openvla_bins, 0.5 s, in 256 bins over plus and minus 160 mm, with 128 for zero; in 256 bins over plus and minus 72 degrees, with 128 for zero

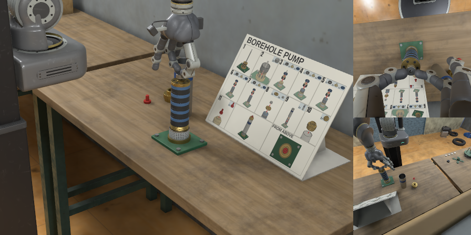R 11 -124 1601, -2 90 44, -48 -39 78, 15, tips 0 -23 158, 30 95 176, 0 16 160, -30 99 175. Base. Camera 806, 2 -90 -44

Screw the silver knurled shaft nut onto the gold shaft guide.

129 128 127 127 200 163 1 128 128 128 128 128 128 128 128 128 128 128 128 128 128 128
